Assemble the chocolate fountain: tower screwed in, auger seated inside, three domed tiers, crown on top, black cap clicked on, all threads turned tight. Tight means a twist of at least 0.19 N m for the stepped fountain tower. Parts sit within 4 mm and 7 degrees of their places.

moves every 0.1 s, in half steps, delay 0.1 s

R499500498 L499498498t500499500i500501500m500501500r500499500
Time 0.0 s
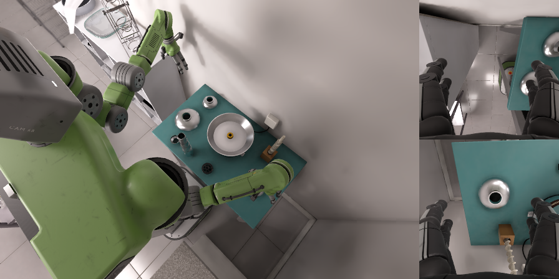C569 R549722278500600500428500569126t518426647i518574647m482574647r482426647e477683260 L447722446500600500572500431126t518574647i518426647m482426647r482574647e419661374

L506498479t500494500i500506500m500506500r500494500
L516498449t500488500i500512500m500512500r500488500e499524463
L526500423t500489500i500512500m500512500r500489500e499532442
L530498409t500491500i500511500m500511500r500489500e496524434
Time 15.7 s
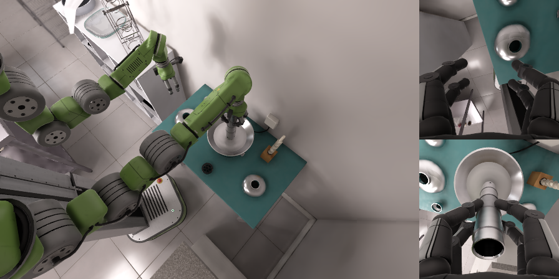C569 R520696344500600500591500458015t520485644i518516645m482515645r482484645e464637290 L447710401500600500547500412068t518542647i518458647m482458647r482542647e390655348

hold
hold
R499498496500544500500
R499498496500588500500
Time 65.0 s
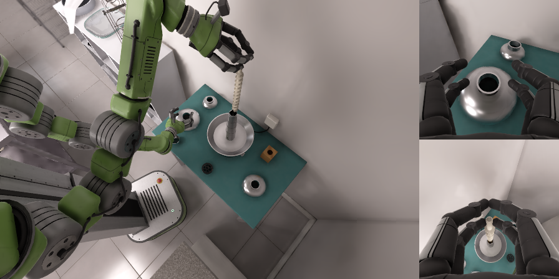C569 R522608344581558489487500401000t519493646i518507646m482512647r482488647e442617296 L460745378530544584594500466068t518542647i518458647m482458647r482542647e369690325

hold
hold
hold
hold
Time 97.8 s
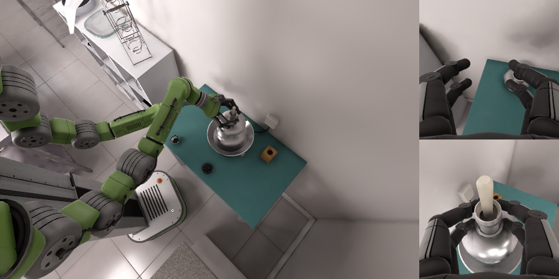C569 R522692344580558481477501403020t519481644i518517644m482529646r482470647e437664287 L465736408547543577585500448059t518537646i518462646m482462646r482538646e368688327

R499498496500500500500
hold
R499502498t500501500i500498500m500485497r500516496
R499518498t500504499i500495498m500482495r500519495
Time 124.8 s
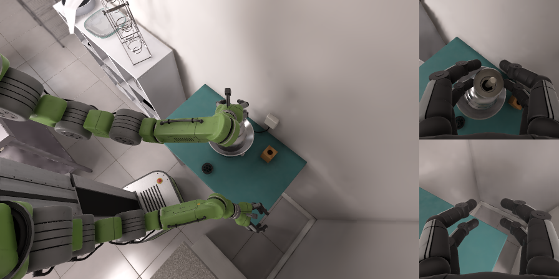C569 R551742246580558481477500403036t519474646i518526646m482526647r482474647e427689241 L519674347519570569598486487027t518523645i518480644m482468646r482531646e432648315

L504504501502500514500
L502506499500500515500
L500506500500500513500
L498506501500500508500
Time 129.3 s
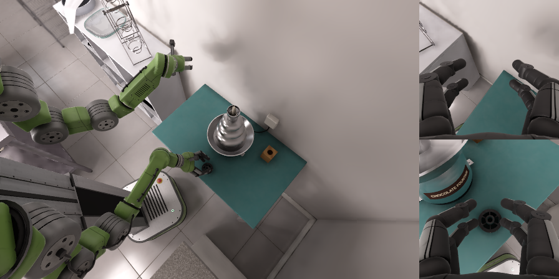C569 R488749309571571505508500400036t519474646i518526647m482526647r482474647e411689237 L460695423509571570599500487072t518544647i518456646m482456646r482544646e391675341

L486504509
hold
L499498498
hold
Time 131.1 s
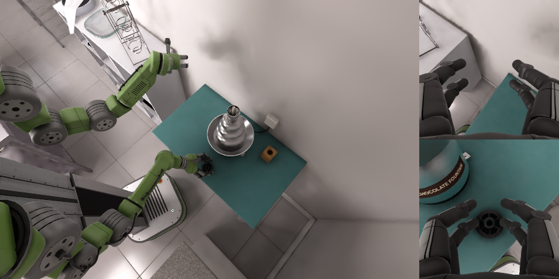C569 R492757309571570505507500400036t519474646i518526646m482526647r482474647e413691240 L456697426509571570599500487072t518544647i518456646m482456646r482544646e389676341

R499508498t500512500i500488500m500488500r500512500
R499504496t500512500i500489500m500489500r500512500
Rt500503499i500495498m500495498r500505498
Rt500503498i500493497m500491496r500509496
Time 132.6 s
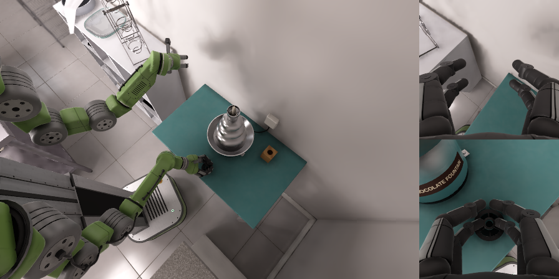C569 R492758309571571505508500400004t519488644i518508643m482516646r482484646e413691240 L456697426509571570599500487072t518544647i518456646m482456646r482544646e389676341

R497422509
R497406516e501476504 Le500502500
R495400518
R496394520
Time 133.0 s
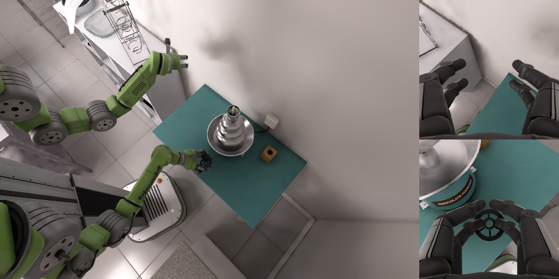C569 R491741311571571506508500400004t519488644i518508643m482516646r482484646e412688239 L456696426509570570599500487072t518544647i518456646m482456646r482544646e389676341

R496396520
R496394520
R496394520
R498394520
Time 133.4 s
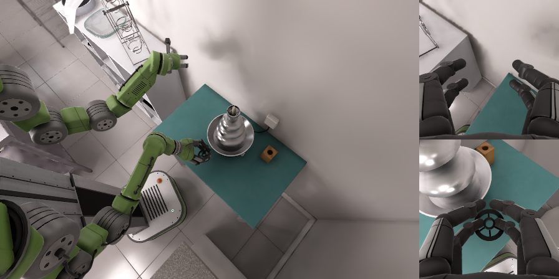C569 R490720316571571506508500400004t519488644i518508643m482516646r482484646e413683242 L456697426509571570599500487072t518544647i518456646m482456646r482544646e389676341

R503396522
R512398526
R524402530
R535406531
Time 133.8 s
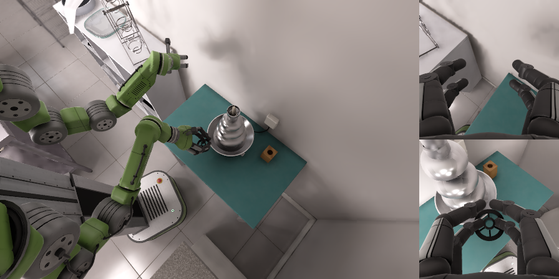C569 R492698321571571506508500400004t519488644i518508643m482516646r482484646e416678249 L456696426509571570599500487072t518544647i518456646m482456646r482544646e389676341

R542408533
R546408534
R546408534500500500500
R544408534
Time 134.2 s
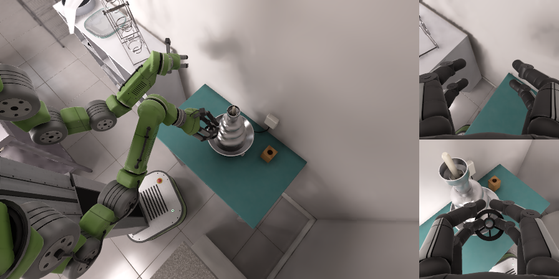C569 R501679328571571505507500400004t519488644i518508643m482516646r482484646e424670262 L456697426509571570599500487072t518544647i518456646m482456646r482544646e389676341

R544410534
R546416534
R549428535
R550458539
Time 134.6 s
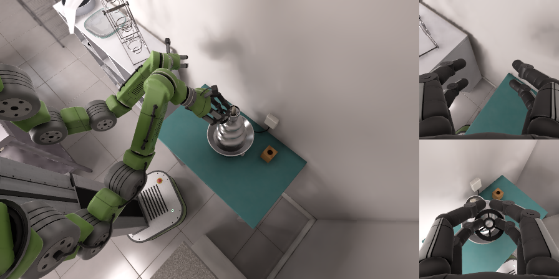C569 R511662336570571505507500400004t519488644i518508643m482516646r482484646e432658274 L456697426509571570599500487072t518544647i518456646m482456646r482544646e389676341

R550486541
R542504533
R527508521
R511508507
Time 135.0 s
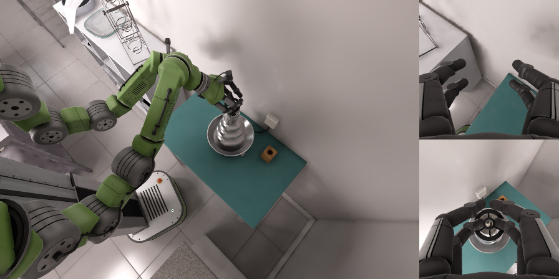C569 R520658344570571505507499400004t519488644i518508643m482516646r482484646e440651283 L456697426509571570599500487072t518544647i518456646m482456646r482544646e389676341

hold
hold
hold
R499500498
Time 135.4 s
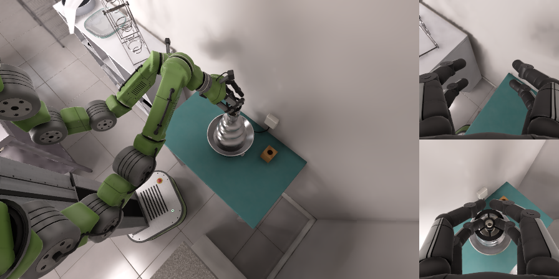C569 R522659345570571505507500400004t519488644i518508643m482516646r482484646e441651284 L456697426509571570599500487072t518544647i518456646m482456646r482544646e389676341

hold
hold
hold
hold
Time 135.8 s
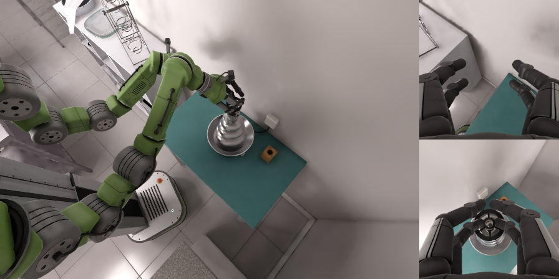C569 R522660345570571505508500400004t519488644i518508643m482516646r482484646e441651284 L456697426509571570599500487072t518544647i518456646m482456646r482544646e389676341

hold
hold
hold
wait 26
R501508496
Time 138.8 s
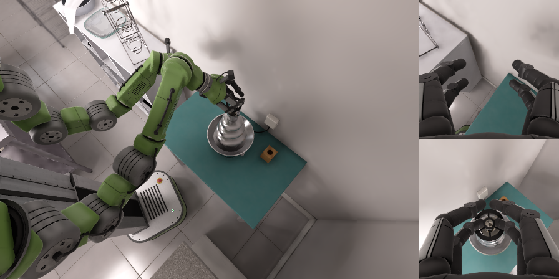C569 R522659345571571505508500400004t519488644i518508643m482516646r482484646e441651284 L456697426509571570599500487072t518544647i518456646m482456646r482544646e389676341

R500518494
R500520494
R501518496
R499516496
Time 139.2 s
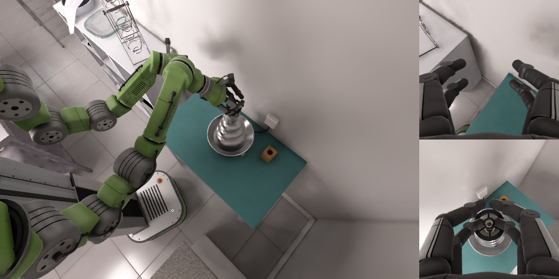C569 R522663345570571505508500400004t519488644i518508643m482516646r482484646e440653283 L456697426509571570599500487072t518544647i518456646m482456646r482544646e389676341

R499518496
R497520497
R497522497
R497520499
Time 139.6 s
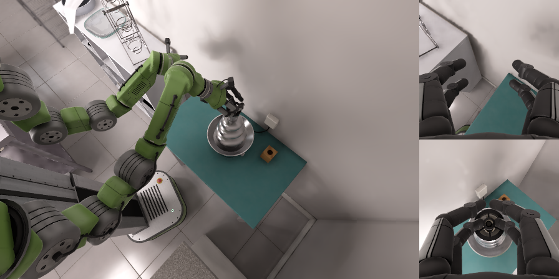C569 R522667345571571505507500400004t519488644i518508643m482516646r482484646e440655282 L456697426509571570599500487072t518544647i518456646m482456646r482544646e389676341

R499516498
R499510496
R499506496
hold
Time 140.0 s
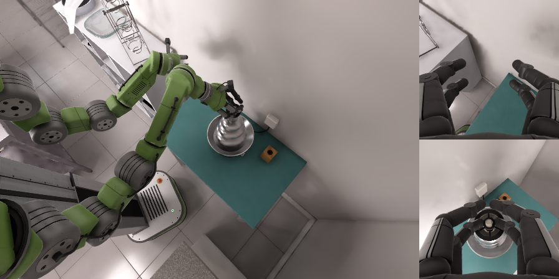C569 R522671345570571505508500400004t519488644i518508643m482516646r482484646e439657282 L456697426509571570599500487072t518544647i518456646m482456646r482544646e389676341

hold
R499500496
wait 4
R500500494
hold
hold
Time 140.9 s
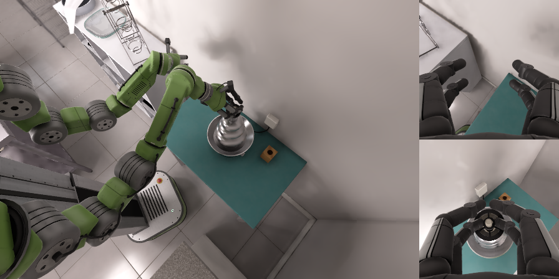C569 R522671345571571505508500400004t519488644i518508643m482516646r482484646e439657281 L456697426509571570599500487072t518544647i518456646m482456646r482544646e389676341

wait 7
Rm500492497
R499498496t500496501i500505501m500497498r500503498
R499496496t500490502i500513503m500505500r500496500
R499494496t500487502i500516503m500510501r500492501
Rm500510501r500492501
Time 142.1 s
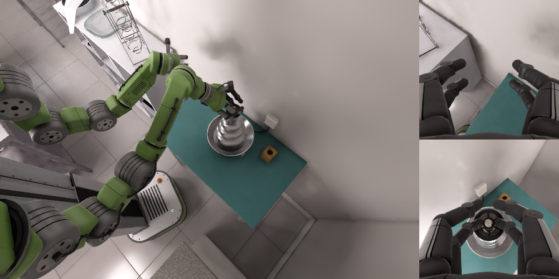C569 R522671344570571505507500400018t519482646i518516645m482518646r482481646e439657281 L456697426509571570599500487072t518544647i518456646m482456646r482544646e389676341

Ri500507501
R497502499m500506500
R499506498m500504500
R499512498
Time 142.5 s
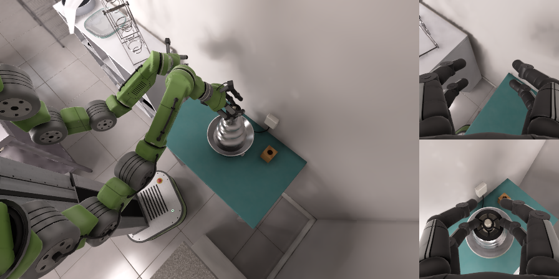C569 R522670344571571505507500400034t519475647i518525647m482525646r482476646e439657281 L456696426509571570599500487072t518544647i518456646m482456646r482544646e389676341

R499516496
R499520496m500502501r500497501
R499524496
R499528498r500497501
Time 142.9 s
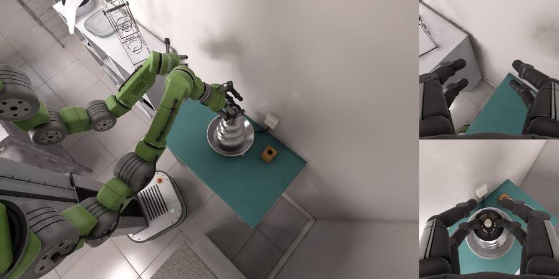C569 R522670344571570506508501400035t519475647i518525647m482526646r482476646e439657281 L455696426509571570599500487072t518544647i518456646m482456646r482544646e389676341

R499530498m500503502
Rr500496501
hold
hold
R499518498r500496501
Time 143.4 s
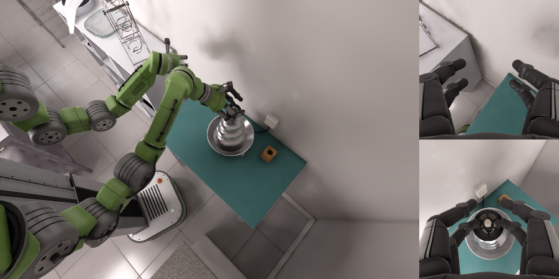C569 R522671344572570506507500400035t519475647i518525647m482525646r482476646e439658281 L455696426509571570599500487072t518544647i518456646m482456646r482544646e389676341

R499506498t500497500i500503500m500506503r500492502
R499490498t500491500i500509500m500514502r500485501
R497470499t500488500i500512500m500520502r500479501
R489444497m500516500r500485500
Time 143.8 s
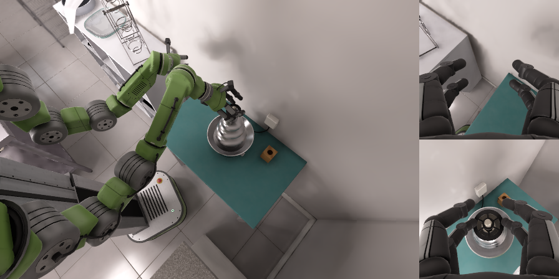C569 R522670344570571505507500400041t519471647i518528647m482529647r482471647e440657282 L456697426509571570599500487072t518544647i518456646m482456646r482544646e389676341

R475424495m500504499r500497499
R460414492m500497498r500503499
R450410493r500504500
R446410494i500501500r500503500
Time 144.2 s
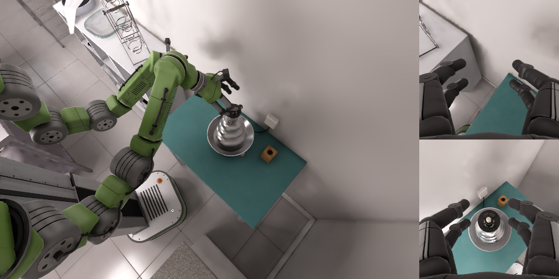C569 R517654344571571506508500400059t519462647i518537647m482540647r482460646e439651283 L456696426509571570599500487072t518544647i518456646m482456646r482544646e389676341

R448414493m500499500
R458434494
R474456496
R488478495
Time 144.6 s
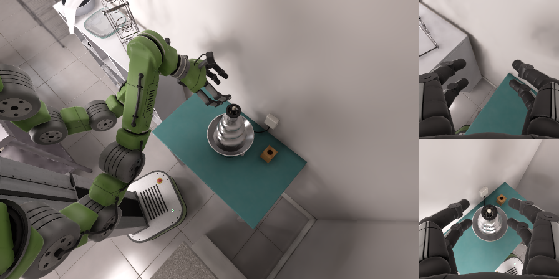C569 R507639343571571506508500400060t519462647i518538647m482538646r482462647e435642285 L456697426509571570599500487072t518544647i518456646m482456646r482544646e389676341

hold
hold
hold
hold
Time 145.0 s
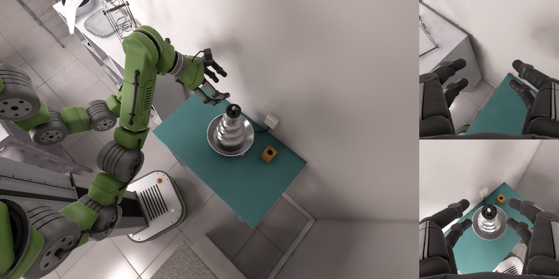C569 R507637343571571505508500400060t519462647i518538647m482538646r482462647e435640285 L456697426509571570599500487072t518544647i518456646m482456646r482544646e389676341

hold
hold
hold
hold
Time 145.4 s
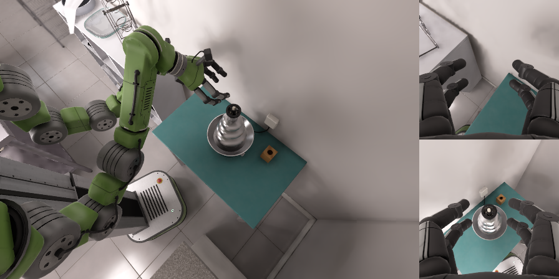C569 R507637343571571505508500400060t519462647i518538647m482538646r482462647e435640285 L456697426509571570599500487072t518544647i518456646m482456646r482544646e389676341

hold
hold
hold
hold
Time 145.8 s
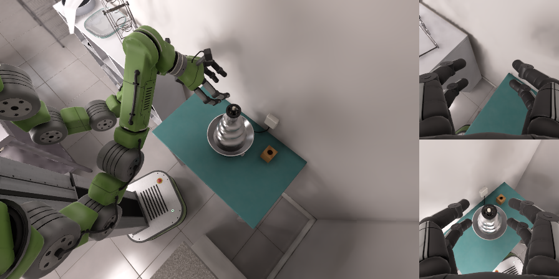C569 R507637343571571505508500400060t519462647i518538647m482538646r482462647e435640285 L456697426509571570599500487072t518544647i518456646m482456646r482544646e389676341

done
